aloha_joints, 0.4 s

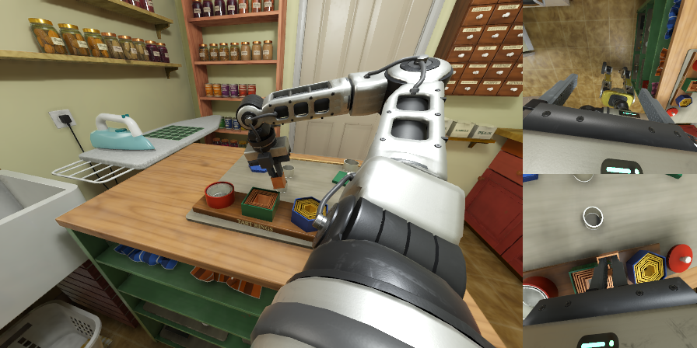R joints 15 115 -16 119 -84 96 94, 272 -486 122, -19 -35 -92, -93 -24 28, 10. L joints 167 11 -147 58 -17 115 -156, 366 169 456, 0 0 -100, 0 -100 0, 110. Torso joints 462. Base. Head -59 30. Camera 86 -79 386, 44 -75 -49, -86 -51 0
[2.915, 0.184, -2.559, 1.017, -0.305, 2.011, -2.725, 1.00, 0.260, 2.009, -0.279, 2.079, -1.461, 1.681, 1.643, 0.09, 0.462, 0.000, 0.000, 0.000, -1.034, 0.517]

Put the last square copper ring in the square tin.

[2.915, 0.184, -2.559, 1.018, -0.306, 2.009, -2.725, 1.00, 0.328, 1.975, -0.579, 2.026, -1.617, 1.491, 1.576, 0.11, 0.462, 0.000, 0.000, 0.000, -1.033, 0.517]
